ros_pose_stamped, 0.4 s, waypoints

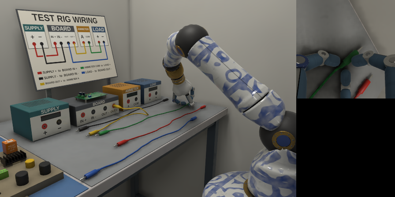R 576 -275 8, 4 -56 -83, -84 -47 27, 22, tips 0 -19 133, 17 10 132, -16 10 133. Base. Camera -138 631 323, 72 -65 -25, -67 -74 0
pose: {position: {x: 0.5757, y: -0.2753, z: 0.0080}, orientation: {x: 0.843, y: -0.451, z: 0.158, w: 0.247}}
gripper: {position: 0.0225}
thumb: {thumb_x: 0.0000, thumb_y: -0.0192, thumb_z: 0.1329}
index: {index_x: 0.0169, index_y: 0.0099, index_z: 0.1325}
middle: {middle_x: -0.0164, middle_y: 0.0096, middle_z: 0.1327}
base: {forward: 0.0000, left: 0.0000, turn_left: 0.000}

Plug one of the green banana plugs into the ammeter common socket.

pose: {position: {x: 0.5744, y: -0.2756, z: 0.0024}, orientation: {x: 0.843, y: -0.451, z: 0.157, w: 0.247}}
gripper: {position: 0.0092}
thumb: {thumb_x: 0.0000, thumb_y: -0.0127, thumb_z: 0.1329}
index: {index_x: 0.0114, index_y: 0.0061, index_z: 0.1325}
middle: {middle_x: -0.0102, middle_y: 0.0059, middle_z: 0.1327}
base: {forward: 0.0001, left: -0.0001, turn_left: 0.000}
